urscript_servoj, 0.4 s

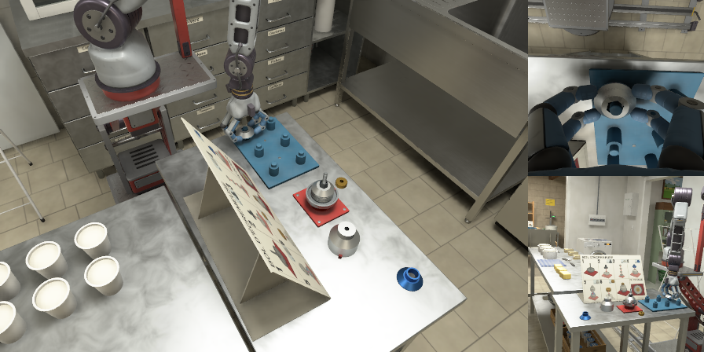R joints -54 44 143 0 -8 -40, 372 257 885, 1 1 -100, -7 100 1, 42, tips 19 -31 131, 18 28 131, -18 28 131, -18 -30 131. Torso joints 559. Base. Camera 1150 -108 1657, -58 32 -75, 49 87 -1
servoj([-0.9404, 0.7758, 2.4988, -0.0026, -0.1425, -0.6985])
rq_move(169)
set_thumb([0.019, -0.031, 0.131])
set_index([0.018, 0.028, 0.131])
set_middle([-0.018, 0.028, 0.131])
set_ring([-0.018, -0.030, 0.131])
set_torso([0.559])
set_base([0.000, 0.000, 0.0000])

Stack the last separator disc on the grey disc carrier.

servoj([-0.9403, 0.7466, 2.5066, -0.0038, -0.1211, -0.6972])
rq_move(203)
set_thumb([0.018, -0.028, 0.130])
set_index([0.018, 0.020, 0.127])
set_middle([-0.018, 0.019, 0.128])
set_ring([-0.018, -0.021, 0.128])
